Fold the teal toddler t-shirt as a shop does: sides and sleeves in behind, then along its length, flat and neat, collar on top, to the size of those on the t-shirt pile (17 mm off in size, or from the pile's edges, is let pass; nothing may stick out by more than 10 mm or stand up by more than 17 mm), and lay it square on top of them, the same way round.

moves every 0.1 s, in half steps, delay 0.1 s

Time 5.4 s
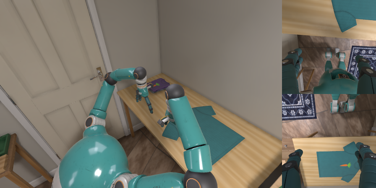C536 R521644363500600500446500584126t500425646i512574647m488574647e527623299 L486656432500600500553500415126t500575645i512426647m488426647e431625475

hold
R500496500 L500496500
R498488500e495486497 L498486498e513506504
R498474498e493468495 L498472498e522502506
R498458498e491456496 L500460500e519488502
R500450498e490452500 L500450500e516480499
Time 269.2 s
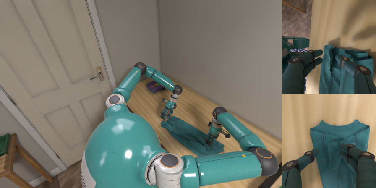C536 R588708393500600500419500441050t500466645i512533647m488533647e589638320 L521707449462590477569544558031t500525646i512477647m488477647e483616485

R497470505 L501472504512500479500
R497470505 L498474502514500479500
R499472506 L502476502511500482500
R498490502 L500492500
hold
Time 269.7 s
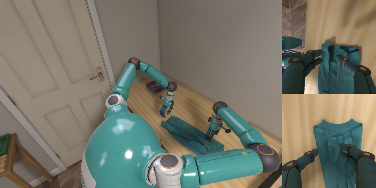C536 R587699395500600500419500441050t500466645i512533647m488533647e589634321 L522700450480597489575522562031t500525646i512477647m488477647e474607485

hold
L500500500
R499500496
R498500492 L499500494 B502502500
R498500488 L498500488 B504505500
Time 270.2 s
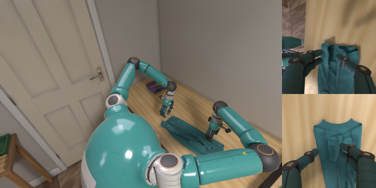C536 R587699394500600500419500441050t500466645i512533647m488533647e589634321 L522700450481597489575522562031t500525646i512477647m488477647e474607486

R497502486 L497502484 B506507500
R497502482 L496502480 B507508500
R495500476 L495500476 B508509500
R497500472 L497498472 B509510500
R495500473 L497500472 B510510500
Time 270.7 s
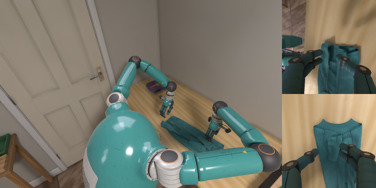C536 R587699395500600500419500441050t500466645i512533647m488533647e590633321 L522700450480597489575522562031t500525646i512477647m488477647e476607489

R495500473500500500500 L495500474 B510510500
R495500473 L495500474 B509510500
R495500476e497492476 L495500474 B508509500
R496500480e497488484 L496500478 B507508500
R497500484e497494486 L497500484 B505506500
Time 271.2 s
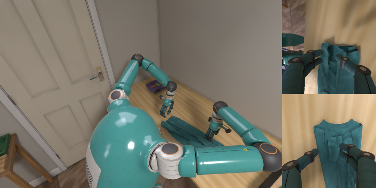C536 R587699395500600500419500441050t500466645i512533647m488533647e591631321 L522700450481597489575522562031t500525646i512477647m488477647e481605496

R498502488 L498502490 B504504500
L499500494
hold
hold
hold
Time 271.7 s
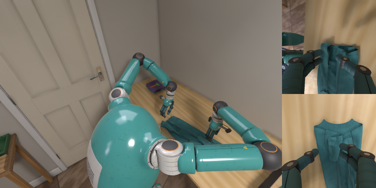C536 R587700395500600500419500441050t500466645i512533647m488533647e591632321 L522700450480597489575522562031t500525646i512477647m488477647e483605497

hold
R498502498t500498500i500502500m500502500 L502502498502500498500t500501500i500499500m500499500
R497504494t500490500i500510500m500510500 L501504494501500496500t500509500i500490500m500491500
R494506491500498500500t500482500i500518500m500519500 L500504490503500495500t500518500i500482500m500482500
R494508491t500477500i500523500m500523500 L502506489505500493500t500524500i500475500m500475500
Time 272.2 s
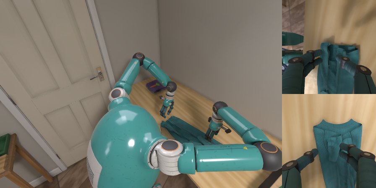C536 R587700394500600500419500441054t500464645i512535647m488535647e591632321 L522700450482598489576521562034t500526646i512475647m488475647e483605497

R494510489500498500500 L502508487504500491500t500519500
R492510489500498500500 L502510489504498491500m500488499
R492512489500498500500 L504512489504498491500
R492514489500496500500 L504512489506500491500
R492514489 L504514489506500489500
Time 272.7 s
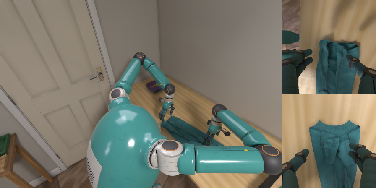C536 R584703391500600500421500439099t500441645i512558647m488557647e591633318 L523703446490599494576511564082t500550646i512451647m488451647e486604495

R492514489500498500500 L504516491506500489500
R494516491500498500500 L503518493506500491500
R494516491500496500500 L503520493504500491500
R495518493 L503522495503500493500e517504491
R497518494500498500500 L506524499
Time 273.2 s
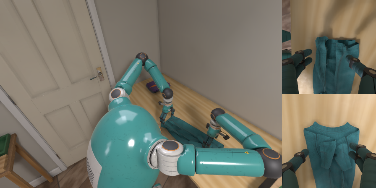C536 R583707389500600500423500437100t500441645i512558647m488557647e591634316 L524707444499600499577501564083t500551646i512451647m488450646e489604493

R497518494 L510524500
R497518496 L511526502
R497518496 L511522506
R498518498 L512518508
R498516498 L514514508
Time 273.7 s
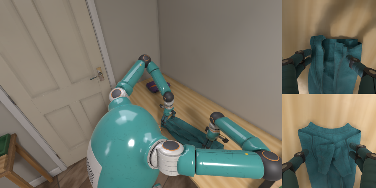C536 R582712387500600500423500436100t500441645i512558647m488557647e591637315 L527714445500600500577500564083t500551646i512451647m488450646e493608492

R498516498 L514512509
R500514498 L512512508
R500514500 L511510506
R500512500 L507510505
R500510500 L505510503
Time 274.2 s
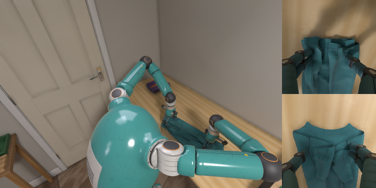C536 R582716387500600500423500436100t500441645i512558647m488557647e591639316 L530717447500600500577500564083t500551646i512450647m488450646e494611492

R500508500 L502508502
R500506500 L502506502
R500506500 L500506502
L500506500m500502501
hold
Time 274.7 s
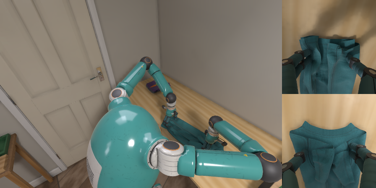C536 R582718387500600500423500436100t500441645i512558647m488558647e591640316 L531719447500600499577501564084t500551646i512450647m488448646e495612492

R500502500 Lm500503501
hold
Lm500503501
Li500501500
Lm500503501
Ri500500499 Lm500504501
Rm500501499
R500504500
Ri500501500 L503506504
R495504497500504500500t500501500m500501500 L505506507502504498500
R491504494500510500500 L511506512502508498500
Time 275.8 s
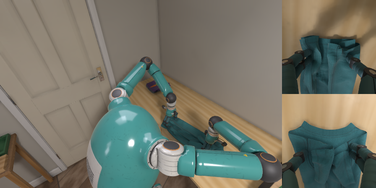C536 R581719387500600500423500436101t500440645i512558646m488558646e591641316 L531719447499600499577501564084t500551646i512450647m488449647e495612492

R488502492500512500500 L515506515504512499500m500505501
R486504492500514500500t500501501 L518506519504514499500
R484504491500516500500i500500501 L518506521502516498500t500501499m500506501
R480502490500518500500m500500501 L521506522502516498500
R478504490500520500500 L523506522504518497500e507500495
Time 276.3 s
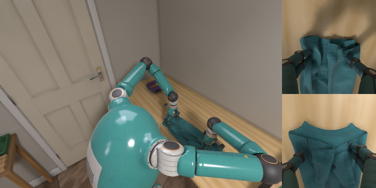C536 R578719385500600500417500445101t500440646i512558646m488558646e591641314 L535719451499600499584501555085t500551646i512450646m488448647e494613493

R476504490500520500500 L527506523504522497500m500507500
R474504491500522500500t500502500e500496498 L529506523504522497500
R472504493500524500500 L531506523502524498500
R468504494500526500500 L533506522502526498500
R466504494500526500500 L535506522502526498500i500502500m500506501
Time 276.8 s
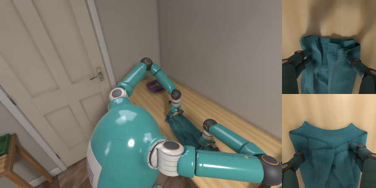C536 R572719383500600500407500462100t500441646i512558647m488558647e590640313 L542719456499600499593501537084t500552645i512450646m488450646e495614493

R466504494500526500500 L539506521504526497500
R465504497500528500500 L541504521504526497500
R461504499500528500500i500499500 L540506519502528498500
R460504504500528500500 L541506514502530498500m500505501
R458502506500530500500 L543506514502530498500t500500501
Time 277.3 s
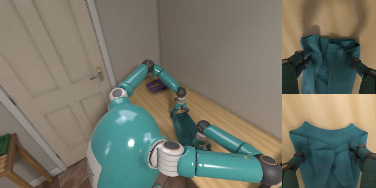C536 R562719381500600500401500487100t500441646i512558647m488558647e591643315 L551719461499600499599501514084t500552645i512451646m488451647e498618492

R459502508500530500500 L545506512502530498500i500500501
R459504510500530500500 L544506508502530498500m500505501
R460502512498530500500t500500499i500501499m500500499 L544506504502530498500
R460502514498530500500 L545506503499530496500
R461502518500530500500 L543506502499532496500i500501500
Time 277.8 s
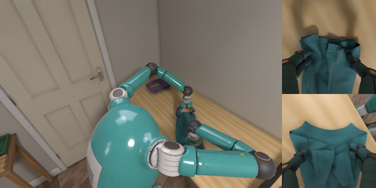C536 R551719383500600500401500514099t500441646i512557647m488558647e591647322 L563719463498600500599501486084t500552646i512450647m488450647e504623488

R461502520500530500500i500501500 L542506498502532498500
R461502522500530502500m500501500 L542506496502530498500m500504501
R464502523500530500500e497516547 L542506494500530498500m500504500
R466502525500528500500t500500501 L539506492500530498500
R466502525500526500500 L537506489499528496500
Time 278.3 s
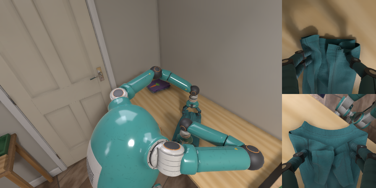C536 R541719389500600500409500542100t500441645i512558646m488558646e590653334 L574719462498600500591502459084t500552646i512450647m488450647e510628482

R468502527500526500500 L536506487499528496500
R471502528500526500500t500501501i500500501 L534506487500528498500t500499499i500500499
R475502529500526500500t500502501m500501501 L532506486500526498500
R477502529500524502500 L530506484500524498500m500503500
R477502529500522500500m500500501 L527504482500524498500
